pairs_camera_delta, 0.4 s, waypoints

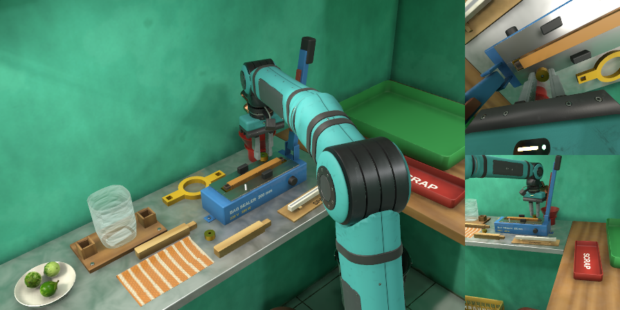R 84 -5 1360, 7 84 53, -90 29 -34, 26. Camera 1656, -7 -84 -53

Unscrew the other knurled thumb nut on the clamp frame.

position x=+0 y=+0 z=+0 rotation rx=-1.7 ry=-19.4 rz=-12.3 grip=-14
